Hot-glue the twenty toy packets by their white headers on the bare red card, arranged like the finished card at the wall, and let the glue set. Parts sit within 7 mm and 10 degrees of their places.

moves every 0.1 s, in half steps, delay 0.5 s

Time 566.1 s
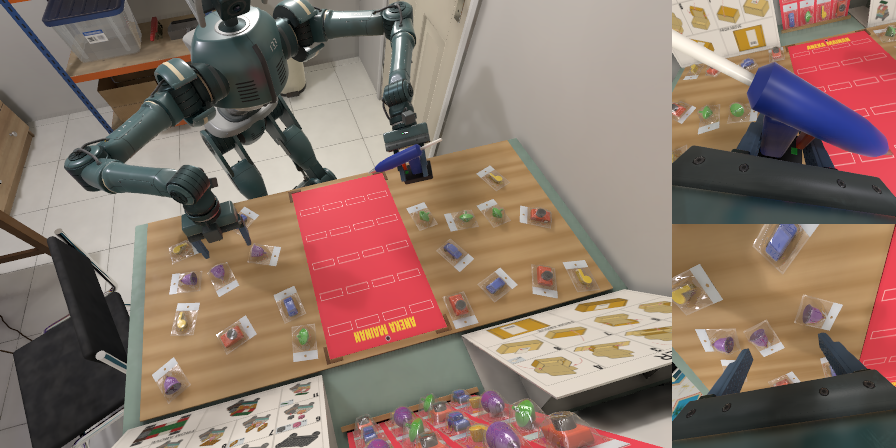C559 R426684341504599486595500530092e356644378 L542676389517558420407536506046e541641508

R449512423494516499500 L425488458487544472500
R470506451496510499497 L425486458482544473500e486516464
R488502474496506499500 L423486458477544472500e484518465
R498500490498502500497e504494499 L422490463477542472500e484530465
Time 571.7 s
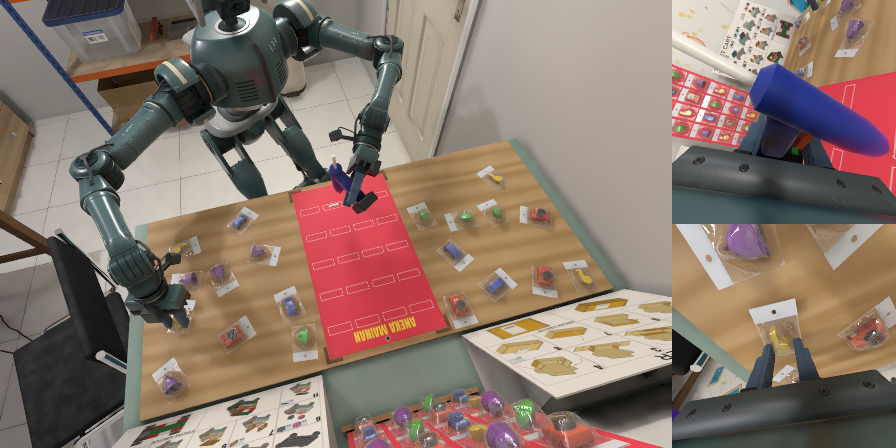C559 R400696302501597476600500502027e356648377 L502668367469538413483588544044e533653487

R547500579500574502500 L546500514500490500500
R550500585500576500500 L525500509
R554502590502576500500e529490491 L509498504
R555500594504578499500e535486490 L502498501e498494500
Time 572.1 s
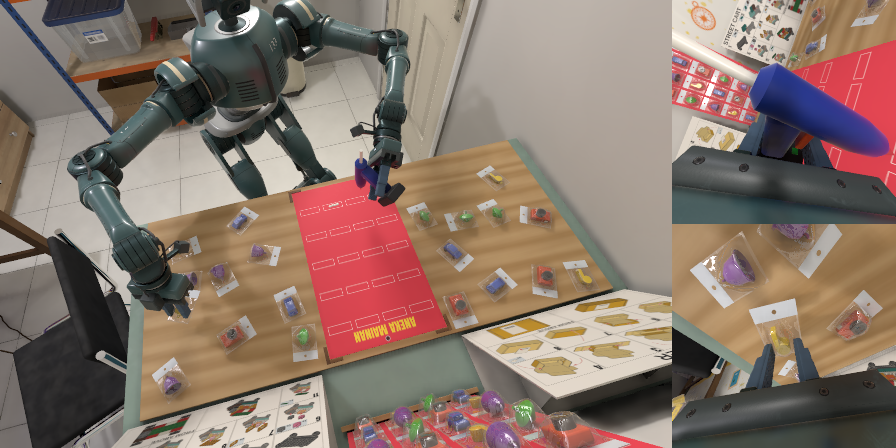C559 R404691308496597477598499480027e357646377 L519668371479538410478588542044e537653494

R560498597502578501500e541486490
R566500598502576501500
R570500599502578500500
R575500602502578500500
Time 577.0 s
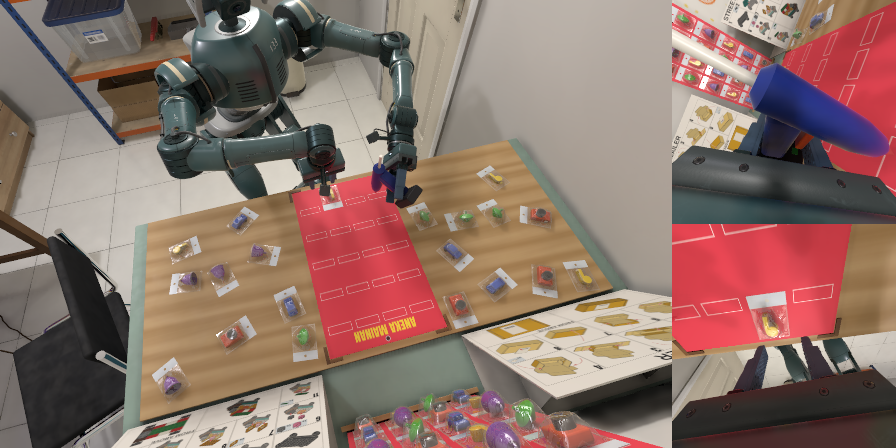C559 R481691397492597521408500462049e412636378 L529677374484537408475588540044e539657499

R416500456498404490500e403514500
R421500461500404490500e405518506
R424500466500404490500e404522512
R426502474502404489500e408522519
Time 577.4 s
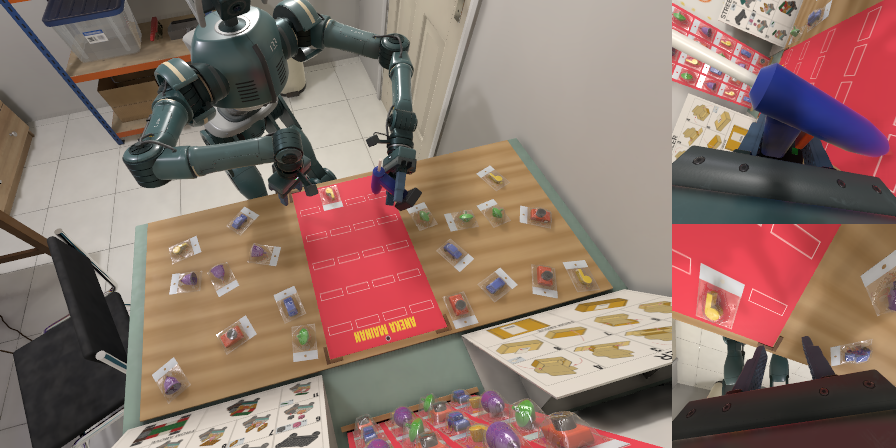C559 R460691386487599508449500414049e394637374 L529679374484537408475588540044e539659499

R428502482504408493500
R434500489504416493500
R447500494503436495500
R464500496503456497500
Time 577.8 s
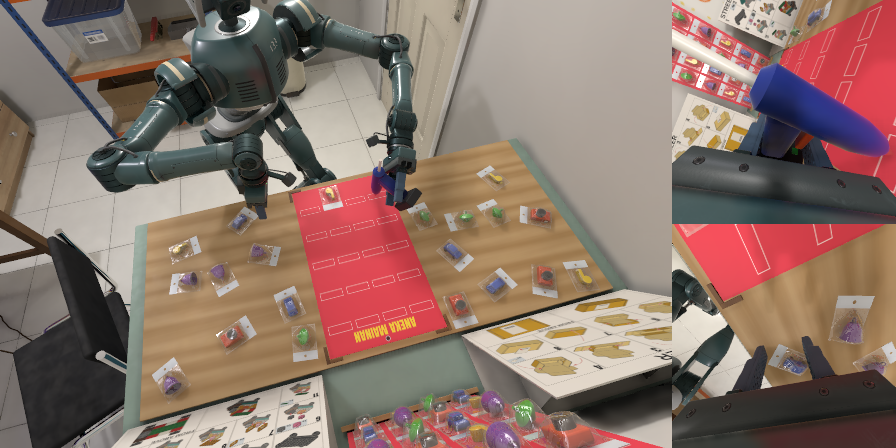C559 R441691377492600499518500402049e373640374 L529679374484537408475588540044e539659499

R481500498502476500500
hold
hold
R500500500500500500500
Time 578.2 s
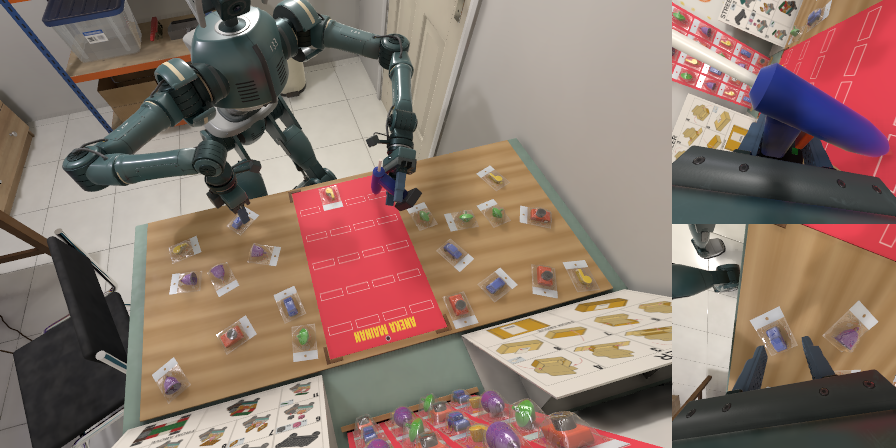C559 R427691373500600499573499432049e354645379 L529679374484537408475588540044e539659499

hold
hold
hold
R500504500 L500496500500502500490
R502510501500500502500 L500492500
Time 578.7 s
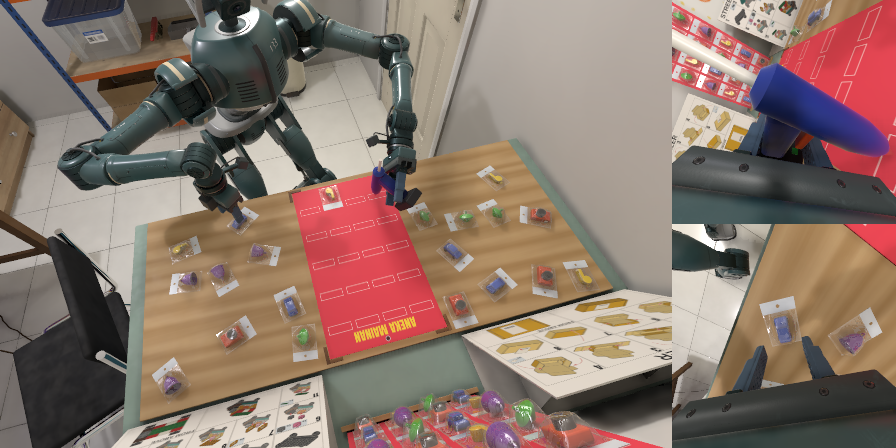C559 R423691373500600500583500444049e349647381 L529679374484537408475588540044e539659499

R502524501 L500494500500500500490
R500538500 L502496501500500500490
R498546500 L511500504500500500490
R500544500500500500491 L522500505500500502490
R500530500 L522500507500500500490
R500516500 L518500506
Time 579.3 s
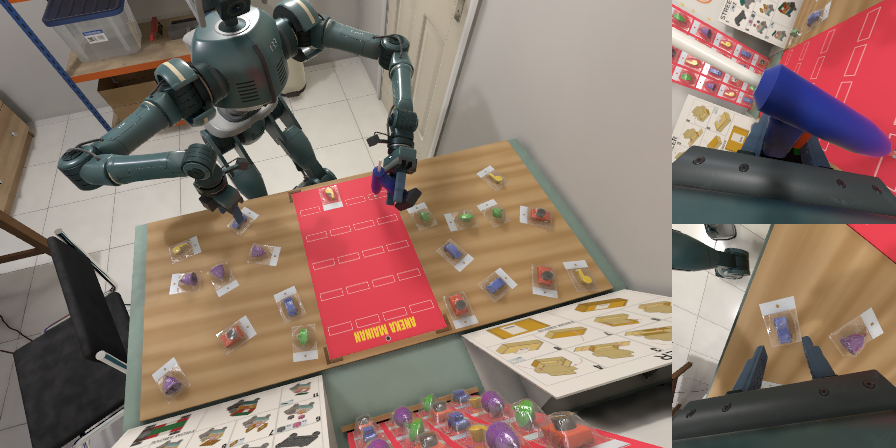C559 R423692373500600500583500444049e349647381 L529679374484537409476588540039e539659499

R500506500 L509498504
hold
hold
hold
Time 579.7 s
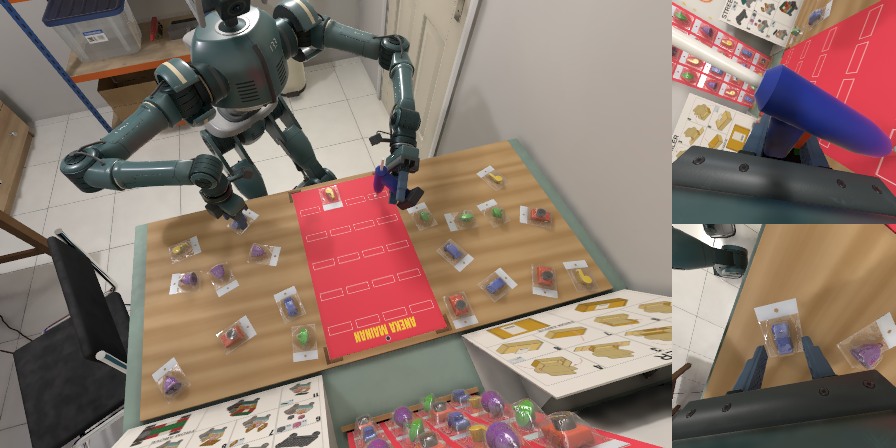C559 R423701373499600500583501444045e348650381 L531678374483537409475588540038e539660499

R500500500500500500497 L500488498500500502508
L500476498
R500500500500500500497 L500456500500500500508
L500446500500500498508
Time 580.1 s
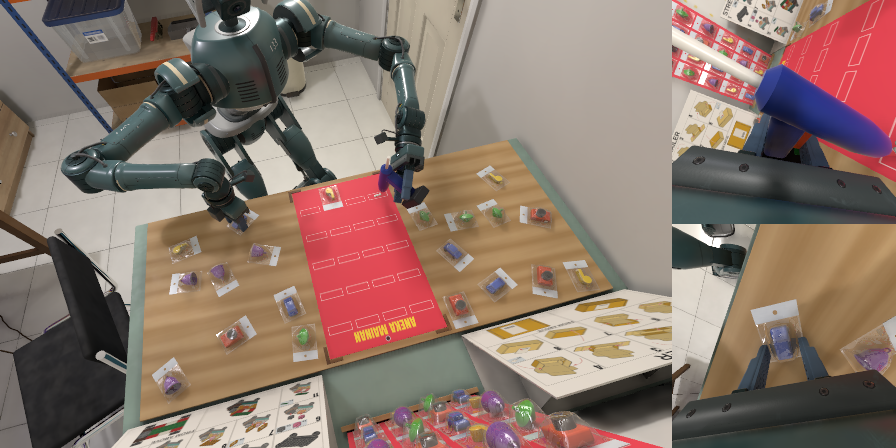C559 R423703373499600500583501444040e348650381 L534678375484537409476588540038e539661500

R500500500500500500497 L500456500
L500474500500500500508
hold
L500496500500500502508
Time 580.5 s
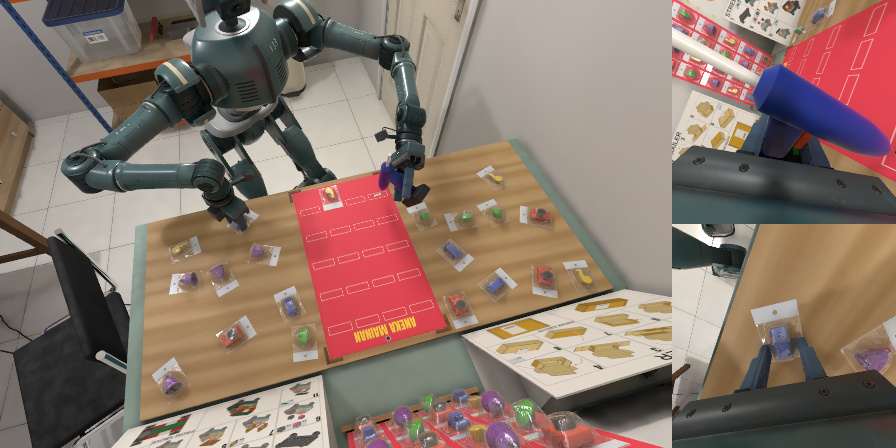C559 R423703373499600500583501444034e348650381 L534675375483537409475588540041e539660500

R498500500500500500497
R498498500
R500490500 L505500503
R500478500 L510500508
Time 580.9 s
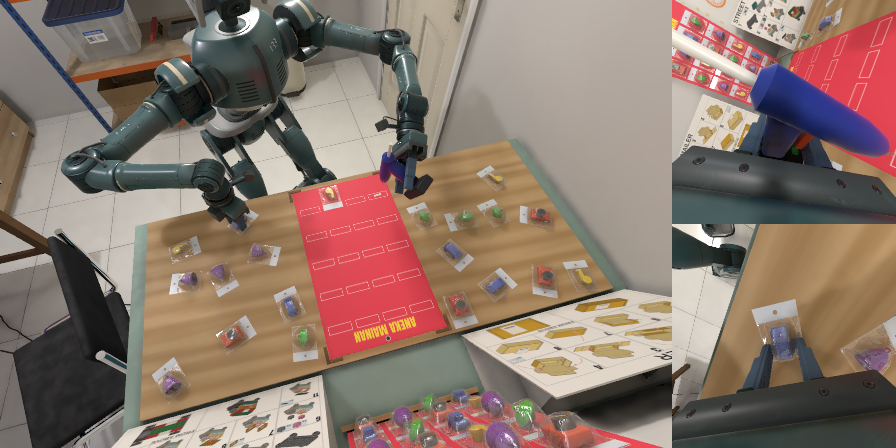C559 R423703373499600500583501444033e348650381 L534667375484537409476588540043e539656500

R500458502 L525498519
R503444503500502500500 L540498530
R514452507500510500500 L559498540
R529472512500520500500e528480487 L568502546e512508534
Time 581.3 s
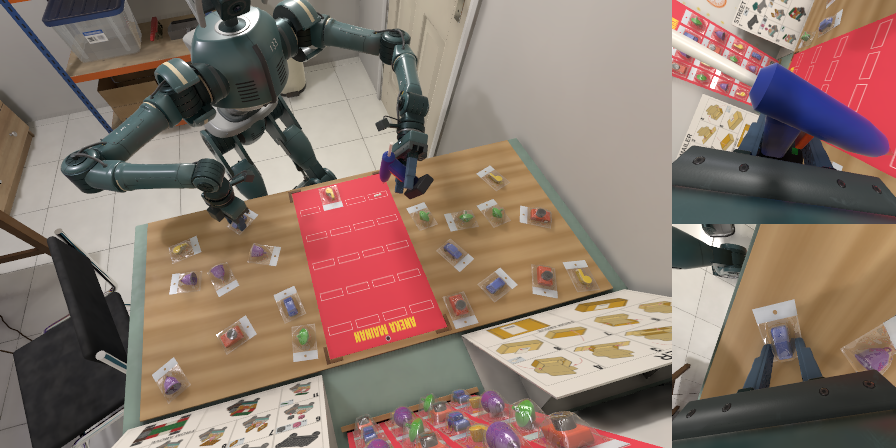C559 R423703373499600500583501444032e348650381 L534667375483537409475588540044e539656500

R556488522500538500500e551476480 L569500548e508508535
R581496530500556500500e576474472 L561498543e508508527
R597500539500566500500 L547502532
R606500543500574500500 L532500521
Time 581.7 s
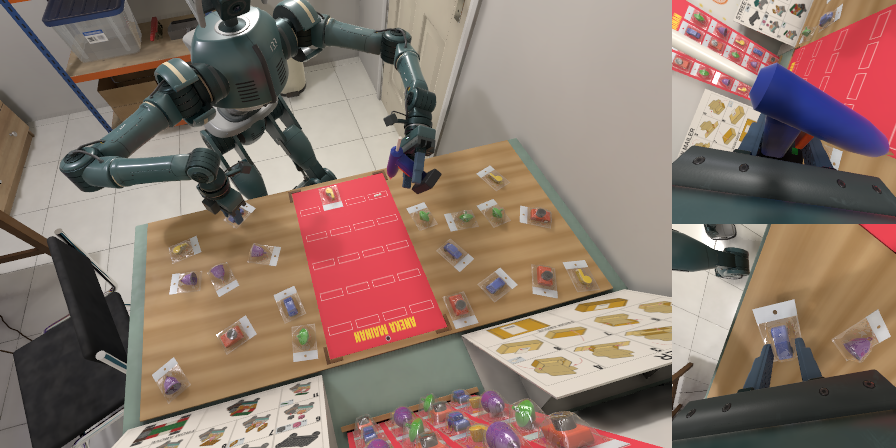C559 R424694373500600500582500443031e349649381 L540667380483537409475588540044e540657503

R609500545500578500500 L515498511
R611500544500578500500
R608500543502576500500e612476505 L500500500
R609500545501576498500
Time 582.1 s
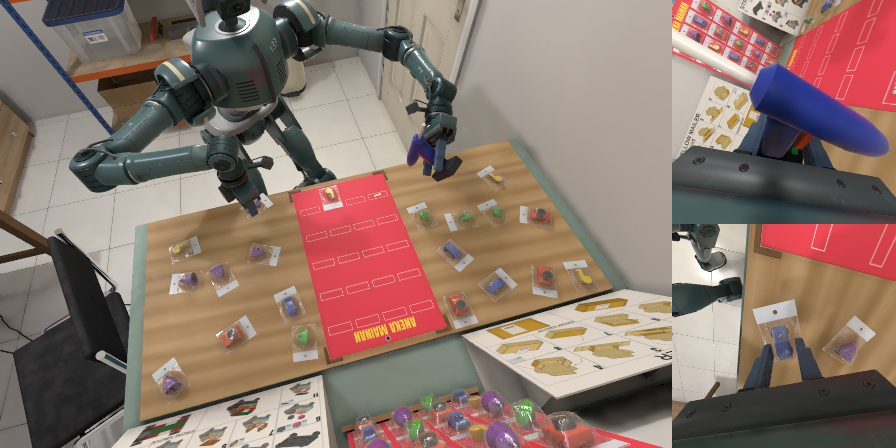C559 R437691379500600500559500420031e360644377 L554667389483537409475588540044e542660510

R608498543500578498500
R608500543500578500500
R608500543500578500500
R609500545500576500500
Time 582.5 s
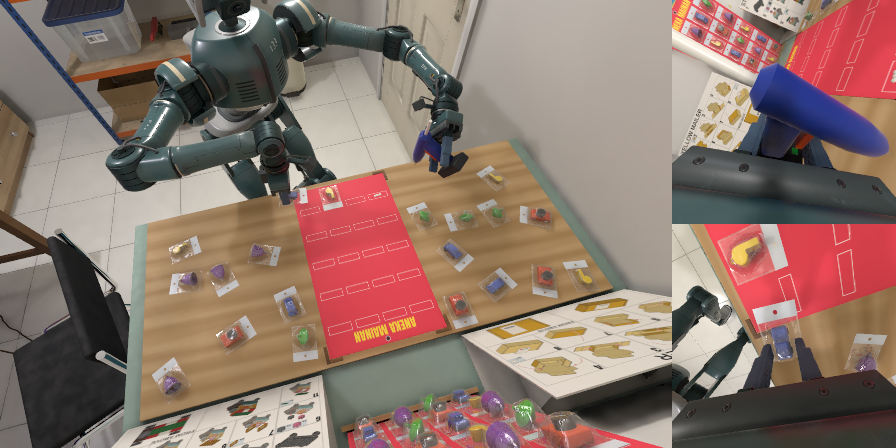C559 R461691388499600500507500400031e385639373 L557667391483537409475588540044e543660511

R608498543500576500500
R606498541500576500500
R594500536500568500500
R577500529500556500500
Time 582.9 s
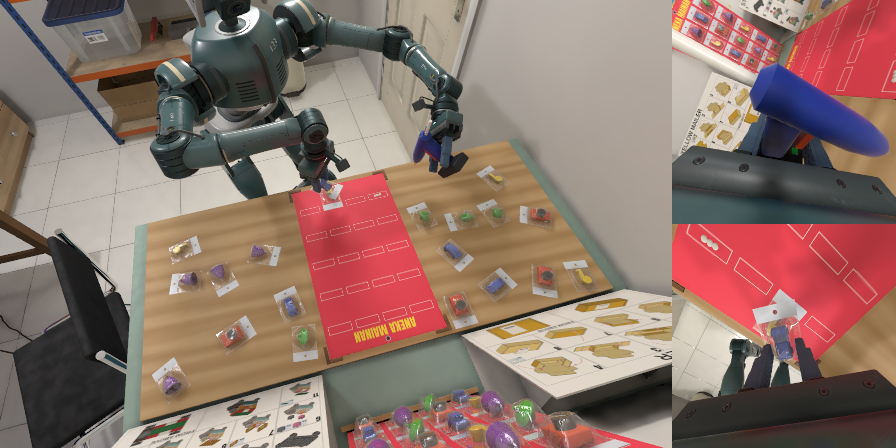C559 R485691397500600500451500413031e409635378 L557667391483537409475588540044e543660511

R552500519500536498500
R527500510500520498500
R511500502
hold
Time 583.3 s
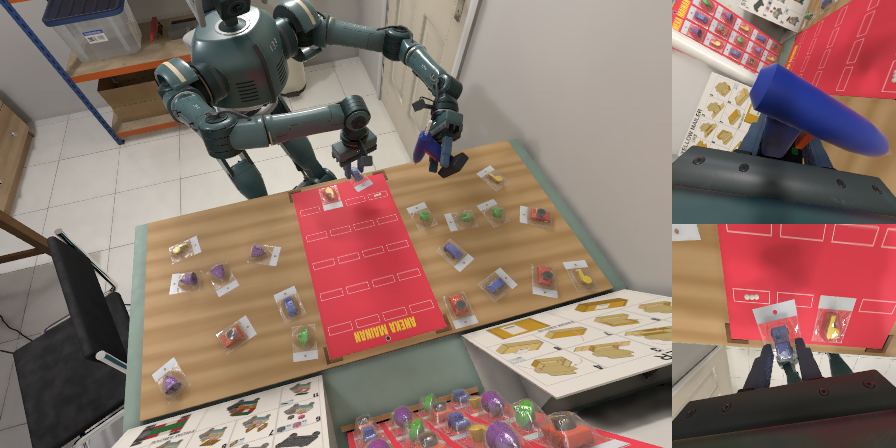C559 R508691407499600500412499452031e432635390 L557667391483537409475588540044e543660511

hold
hold
hold
R503500493
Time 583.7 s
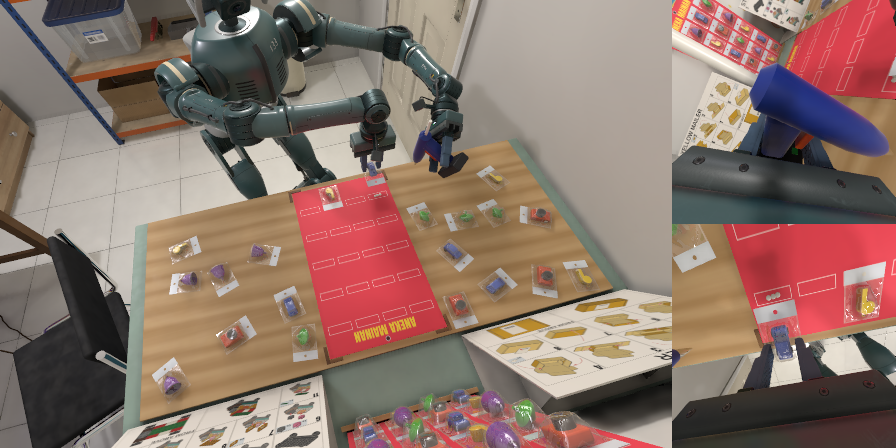C559 R518691411500600500403500475031e443636401 L557667391483537409475588540044e543660511

R505502487
R506514482
R506526482
R506538488
R501542496
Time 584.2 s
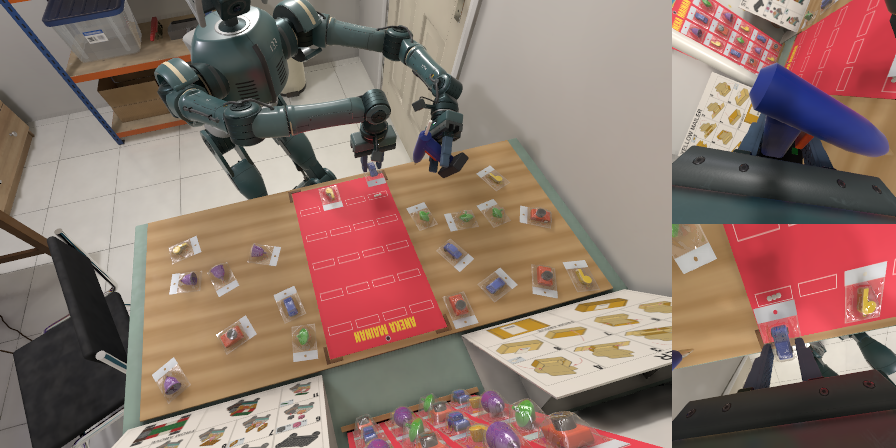C559 R518691410500600500403500474031e443636401 L557667391483537409475588540044e543660511

R500538498498502500500
R500530500
R500516502500500500500
hold
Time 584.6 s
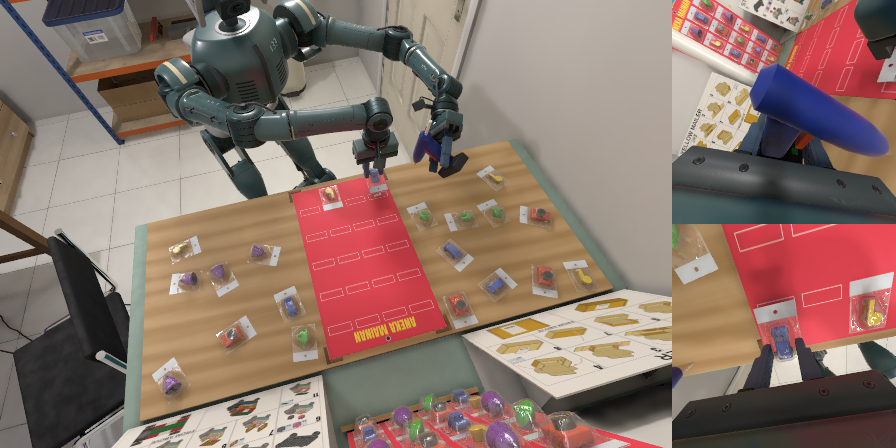C559 R520695407500600500403500474031e444638401 L557667391483537409475588540044e543660511

hold
R500502500500500500515
hold
hold
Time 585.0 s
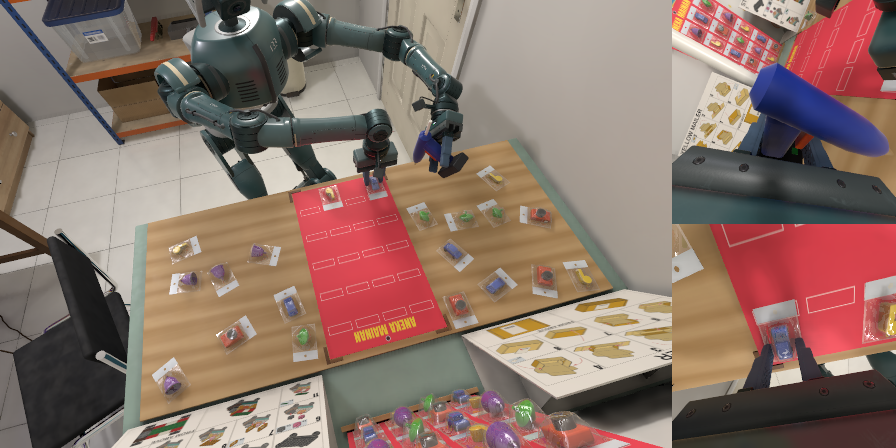C559 R520703406500600499403500475032e445642401 L557667391483537409475588540044e543660511

R500500500
hold
hold
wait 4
R500490500
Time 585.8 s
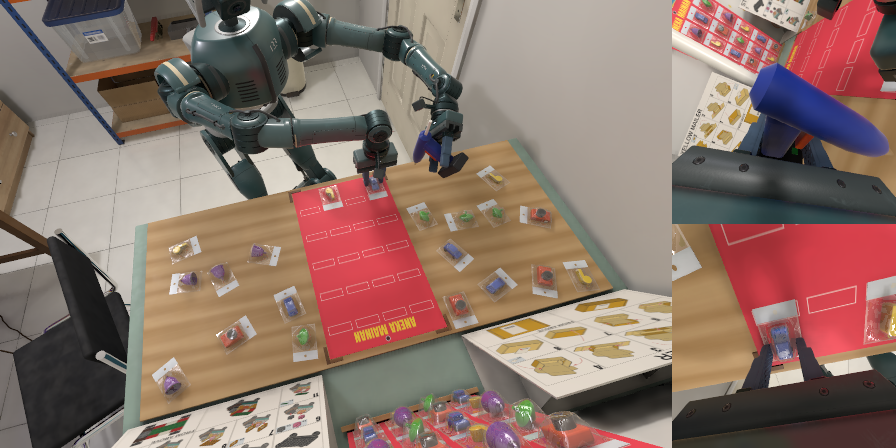C559 R520703407500600500403500475038e445643401 L557667391483537409475588540044e543660511

R500478500
R498458500
R498444500
R500452500
R500472500
R500490500
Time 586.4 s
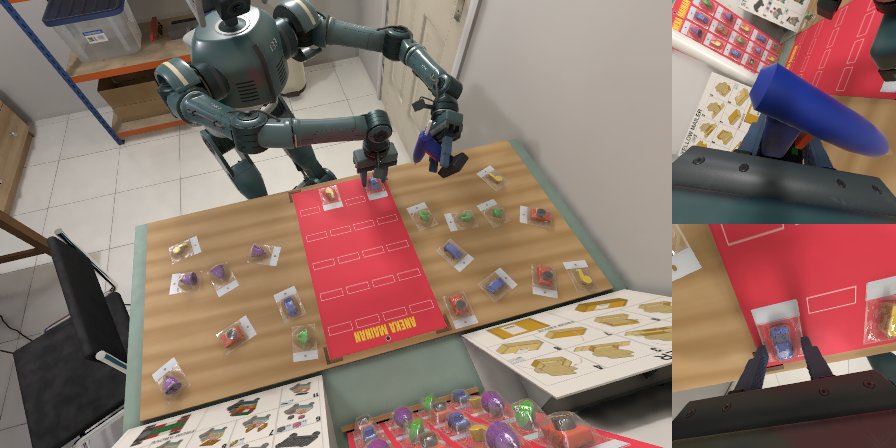C559 R520702406500600500403500475046e445642401 L557667391483537409475588540044e543660511

hold
hold
B501500500
B509497504
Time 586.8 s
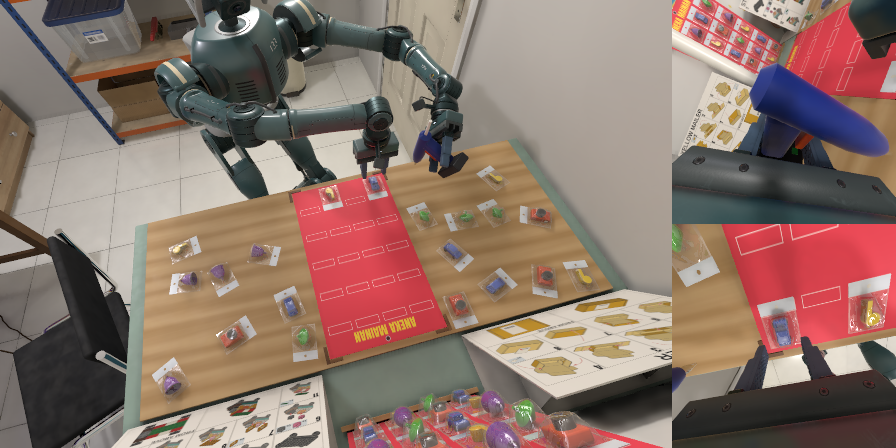C559 R520692406500600500403500475046e444638402 L557667391483537409475588540044e543660511

B524492512
R501502498 B538488519
B546485522
B545485522
B537488518
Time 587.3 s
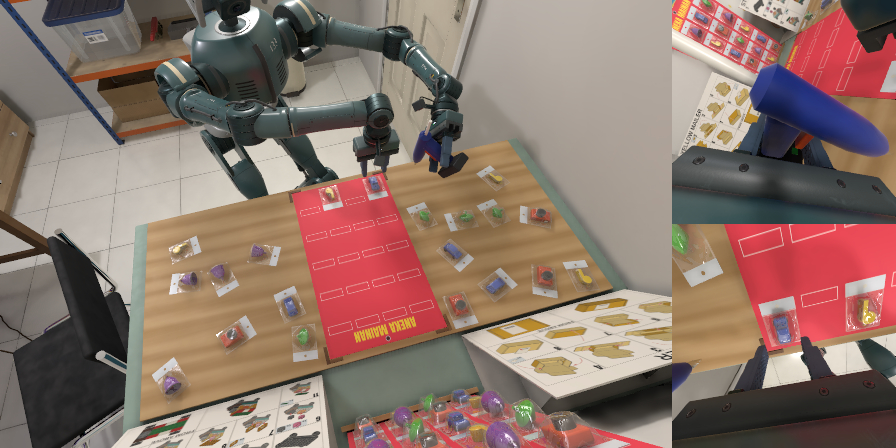C559 R520691406500600500403500475046e445637402 L557667391483537409475588540044e543660511

B522493511
hold
hold
hold
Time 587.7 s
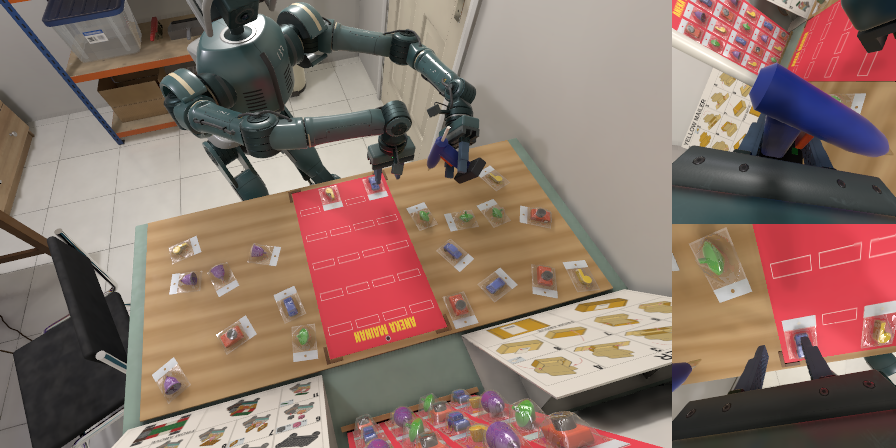C559 R531691398500600499404500470046e456637390 L569667385488537408473588539044e549660504

hold
hold
hold
R495500497500498500500 L496498499
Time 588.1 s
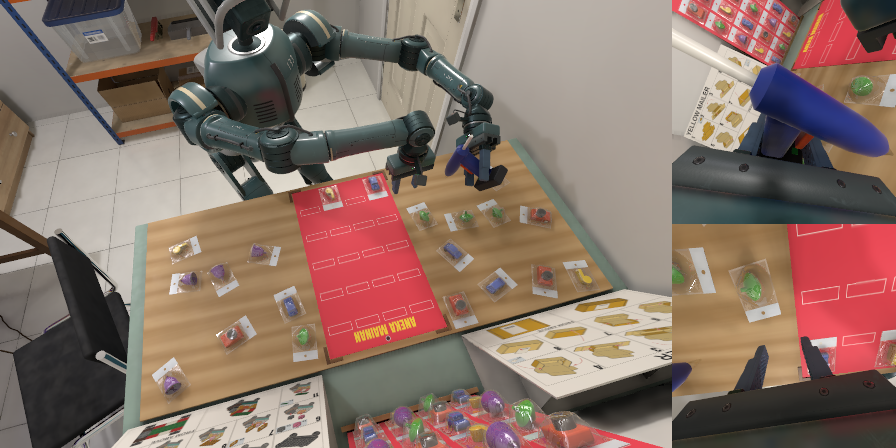C559 R540691392499600500406499467046e465637381 L579668380491537408472588538044e553660499

R488500491500494500511 L489500498
R468498477502484500500 L472498494500504500500
R448498461504472501500 L452498489500506500500
R427498443505462503500 L434498482500506500500
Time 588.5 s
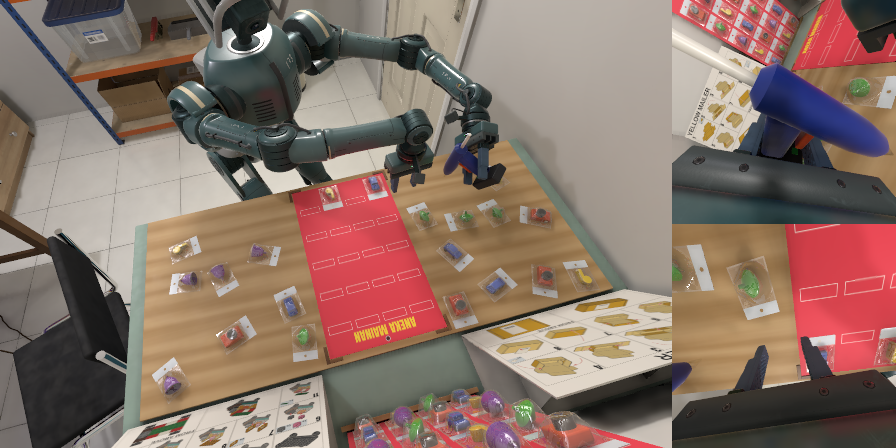C559 R539691393500600500406500467046e465637382 L578667380491537408472588538044e553660499

R413500434505456503500 L424496483500508500500
R406500430505454503500 L420496484500508500500
R403500428505454503500 L420496482500508500500
R400498425505452505500 L418498482500510500500
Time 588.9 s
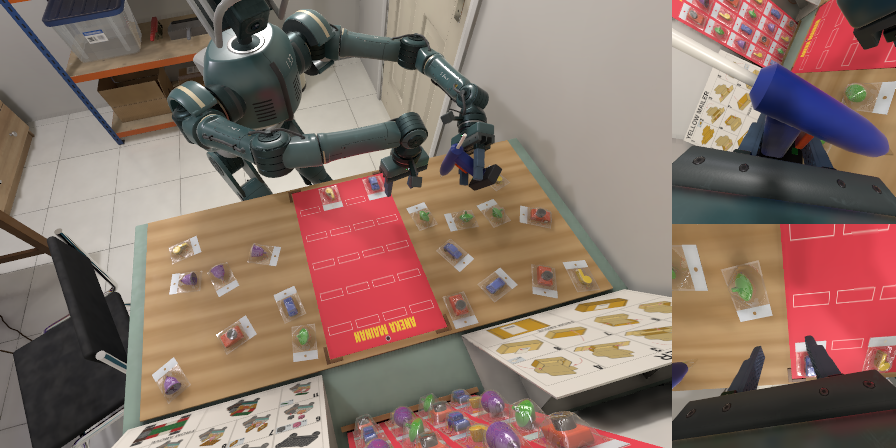C559 R534691389500600500409500459057e462637377 L574667380490537408473588538044e553660499

R400498423503452505500 L418498482500510500500
R402500422503452505500 L420498482500508500500
R401500420503452505500 L420498482500508500500
R400500416501452506500e417502478 L418496482500508500500e497474478
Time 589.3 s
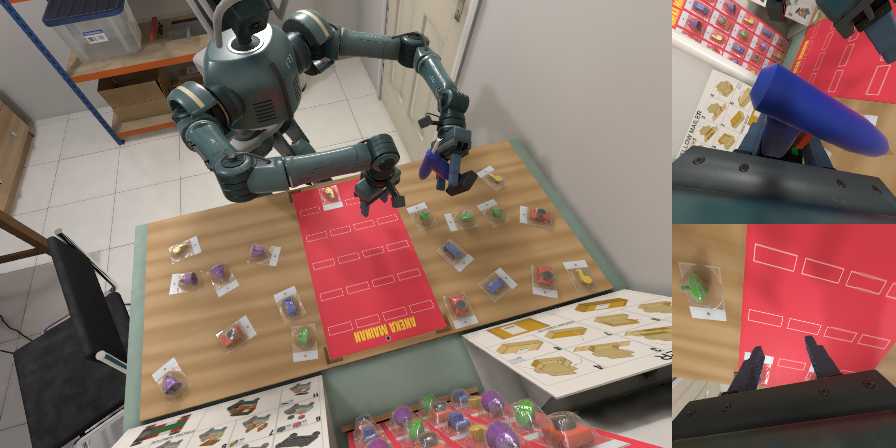C559 R516691375497600504427500432057e445636362 L558667376485537408475588540044e553659500

R400500414501452506500e416500485 L418496484500508500500e495472477
R400500414501452506500 L418498484500510500500e493478471
R401500410499452506500 L420498484500510500500
R403500408499452506500 L418498484500508500500
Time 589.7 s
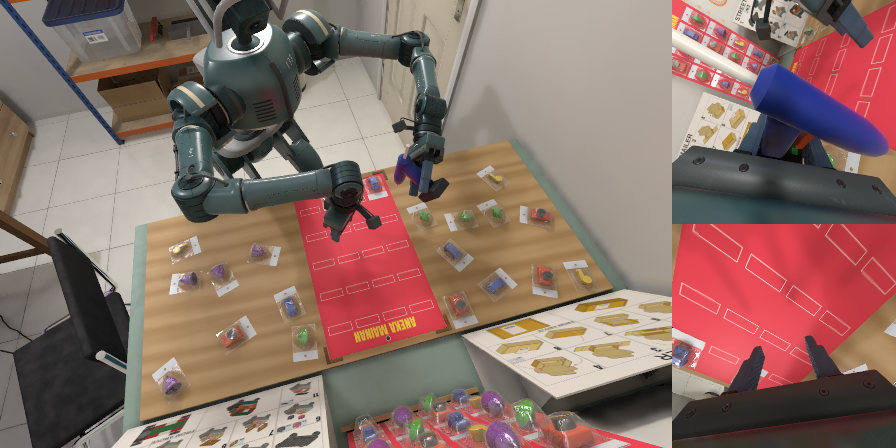C559 R494691358491600505456500410057e426638352 L540667372479537410478588541044e553656497

R402502406499452506500 L418500484500508500500
R406500403497452507500 L420498484500508500500
R408498402497452507500 L421498486500508500500
R409498402497452507500 L419498486500508500500e483488463
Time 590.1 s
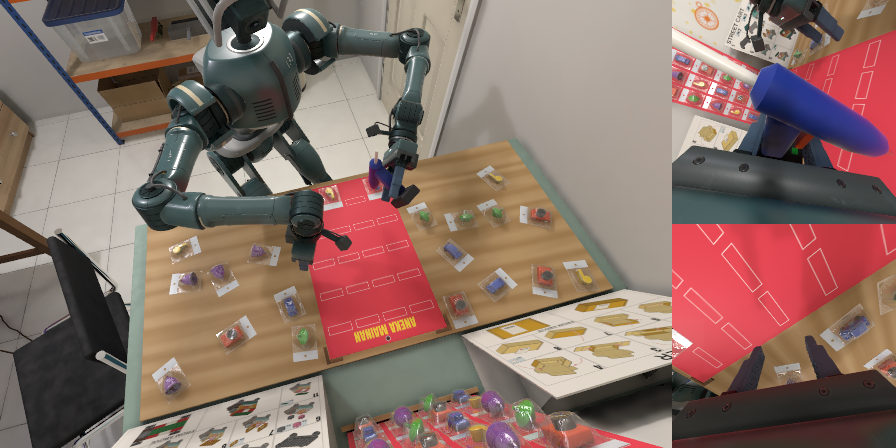C559 R472691339486599502490500400057e407639348 L522667368473537411481588543044e552651491

R416500404497454505500 L419498486500508500500e480492459
R432500417497460505500 L419498486500508500500e477496456
R449498438497470503500 L421500486500508500500
R471498464496482501500 L427512488500508500500
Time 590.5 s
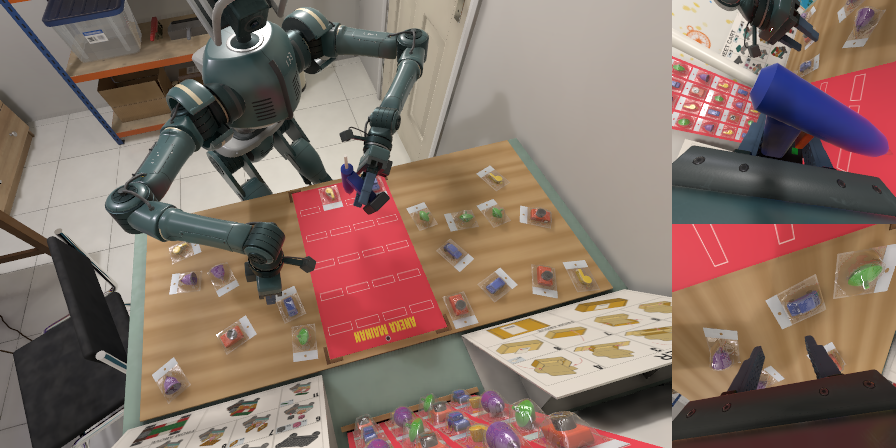C559 R451691318481598495526500403057e392641348 L505667365468537413483588544044e549647484

R488500482498492500500 L436526490500508500500
R499500494 L453538492
L470544497500502502500
L487538499
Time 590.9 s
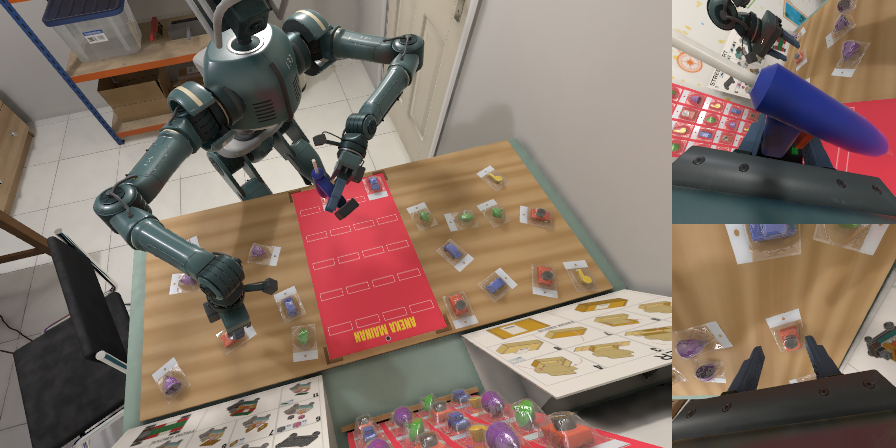C559 R434691299480597489554501416057e384644349 L487667362463537415486588545044e545646475

L496524501500502500500
L500512502
hold
hold
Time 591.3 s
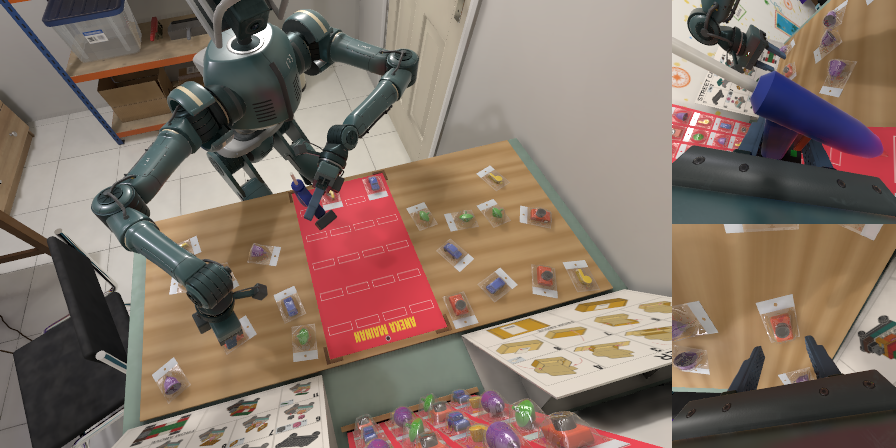C559 R431691296480597487559501419057e382644349 L475674359459537417488588545044e541651467

L500498500
hold
hold
R498504500498498500500 L497496507500500500490
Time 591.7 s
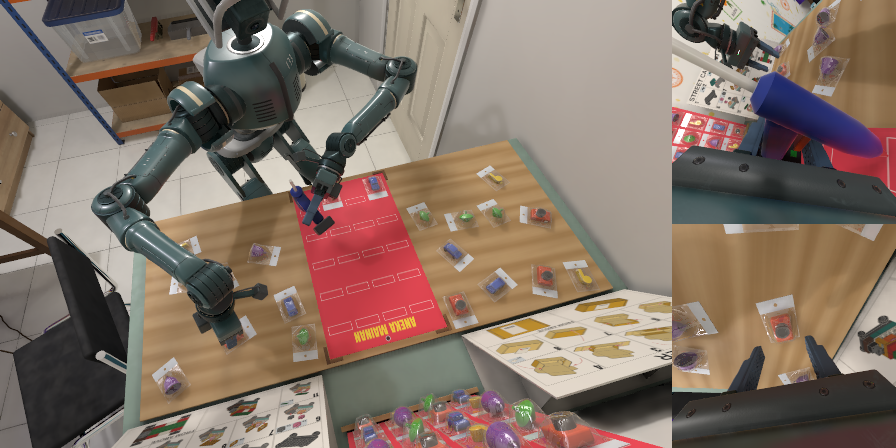C559 R431691296480597486559501419057e382644349 L474678359458537417488588545044e540657466

R496510501 L494492512
R496524501 L496494511
R498538500 L503498503500500500490
R498546500e494508501 L513500503500500500490
R500544500500500500491e498504500 L520498506500500500490
R502528500 L520498508500500500490
R502514500 L517500504500500500490
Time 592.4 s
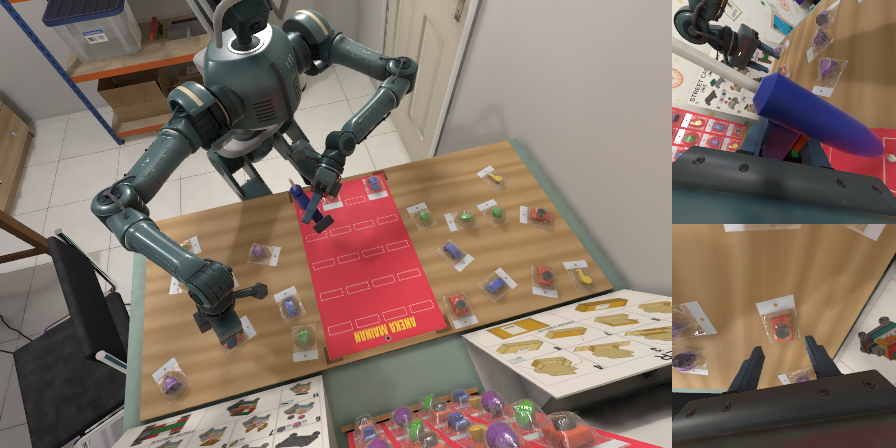C559 R431692296480597485560500420057e382645349 L473678361458537417488588545039e541657467

L511498502
hold
R498500500
hold
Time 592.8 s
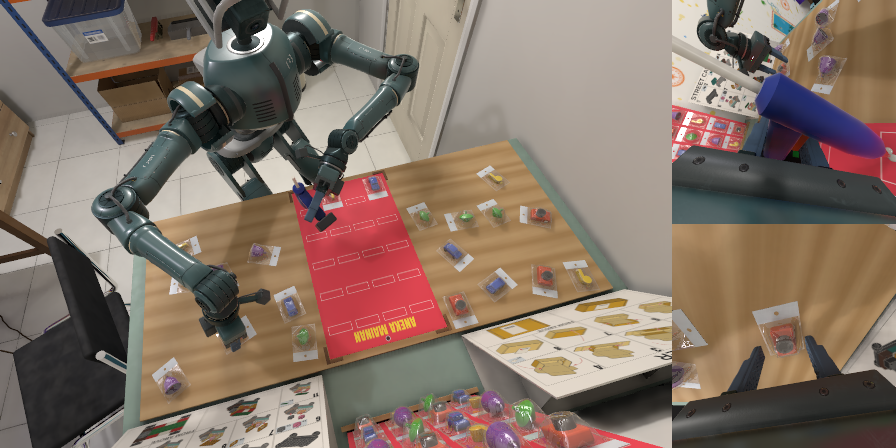C559 R430701296480597485560500420057e381646349 L476677362459537417488588545038e542656469

R500500500
hold
hold
hold
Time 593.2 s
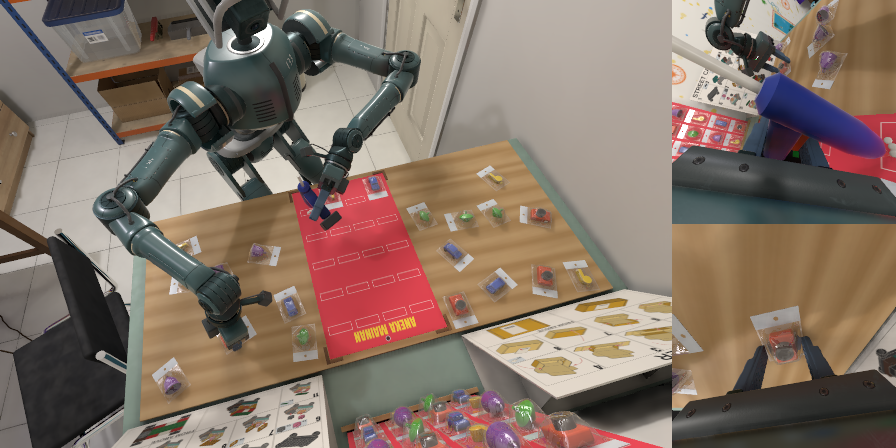C559 R431703296480597485560500420048e381647349 L478677362458537417488588545038e543655470

hold
L499500502
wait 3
R500500500500500500497 L500490500500500500508
L500476500
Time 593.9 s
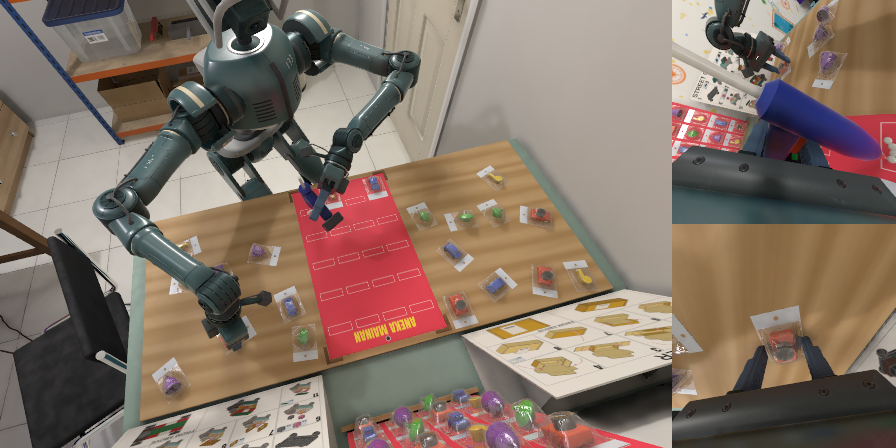C559 R431703296480597485560500420048e381647349 L478677362458537417488588545038e543655470

L500458500500500500508e498458499
R500500500500500500497 L500446500
L500456500500500498508
R500500500500500500497 L502474500
L500488500500500500508
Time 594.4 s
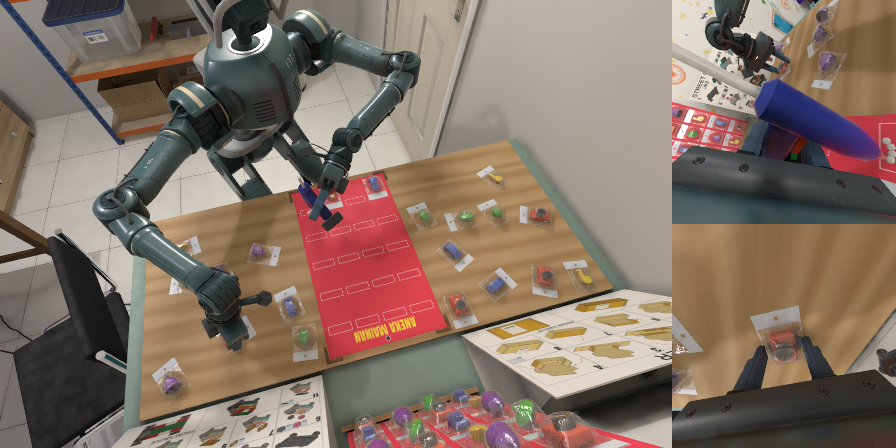C559 R431703296480597485560500420047e381647349 L478677362458537417488588545040e543654470

L500496500
R500500500500500500497
R500498500
R498490500 L504498499
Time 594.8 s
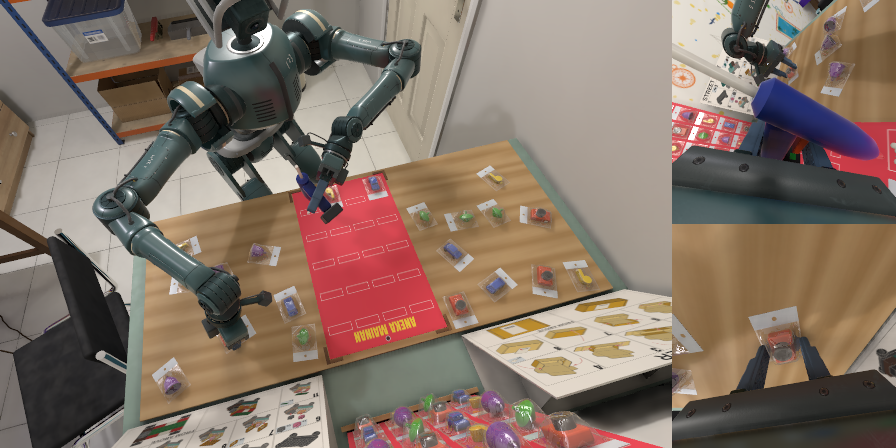C559 R431703296480597485560500420043e381647349 L478668363459537417488588545043e543646470

R499478502 L512498499
R500458502 L532500497
R500444502500502500500 L552500494
R503452514500508500500 L570500494
R505472532500516500500 L580500492
